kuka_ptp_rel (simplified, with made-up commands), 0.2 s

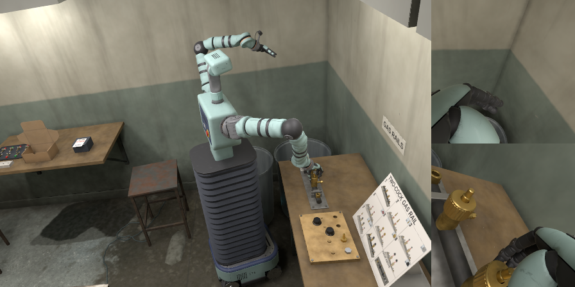R joints 95 74 -144 119 -2 -34 137, 396 -326 79, 1 2 -100, 98 19 1, 31, tips 13 14 105, 19 57 106, 3 58 105. L joints 9 145 25 111 -82 65 -59, 427 238 597, 65 -54 -53, -41 -84 36, 81, tips 13 10 103, 18 -89 104, 3 -89 105. Torso joints 375. Base. Camera -291 -1665 1287, 12 84 -53, 96 -23 -16

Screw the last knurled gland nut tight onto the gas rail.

R: PTP_REL {A1 -7.71, A2 -0.57, A3 12.47, A4 3.11, A5 27.67, A6 -22.03, A7 5.63}
R: GRIP(15.7)
L: PTP_REL {A1 -0.26, A2 -0.02, A3 -0.05, A4 0.19, A5 -0.14, A6 -0.35, A7 0.32}
SET_torso({t1 1.6})
